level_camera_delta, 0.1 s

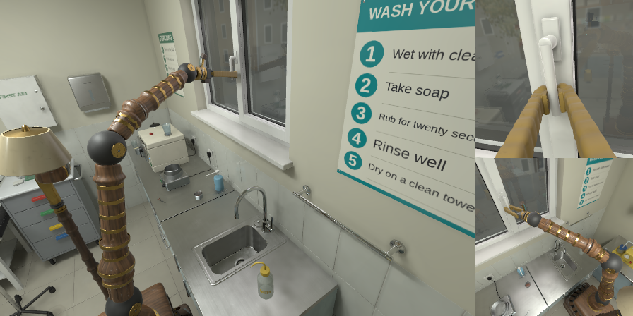R -48 213 1456, 68 18 71, 72 -4 -69, 12. Camera 1083, -4 47 88, 100 8 0

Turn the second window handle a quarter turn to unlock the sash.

R508498488486500492489
